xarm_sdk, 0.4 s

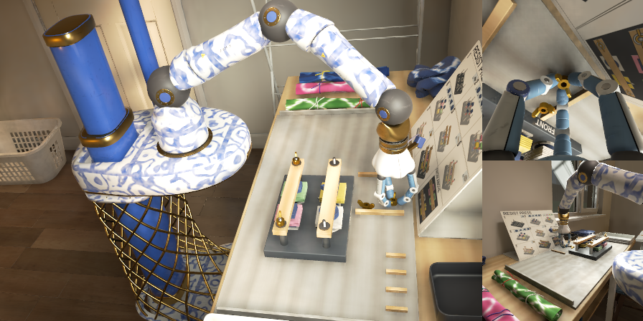R 614 -126 25, 0 -1 -100, 34 -94 1, 15, tips 0 -14 147, 15 9 147, -13 7 148. Base. Camera 604 -1027 830, -29 76 -58, 96 23 -18
arm.set_servo_cartesian([613.6, -125.8, 25.0, 179.6, 0.3, 19.7])
arm.set_gripper_position(92)
arm.move_thumb(0.0, -14.5, 147.1)
arm.move_index(14.9, 8.6, 147.3)
arm.move_middle(-13.4, 7.5, 147.5)
base.move(0.0, 0.0, 0.0)

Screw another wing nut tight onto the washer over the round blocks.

arm.set_servo_cartesian([613.7, -125.9, 24.7, 179.6, 0.3, 19.7])
arm.set_gripper_position(2)
arm.move_thumb(0.0, -5.3, 143.0)
arm.move_index(2.5, 1.4, 141.9)
arm.move_middle(-2.2, 1.8, 141.8)
base.move(0.1, 0.0, 0.0)
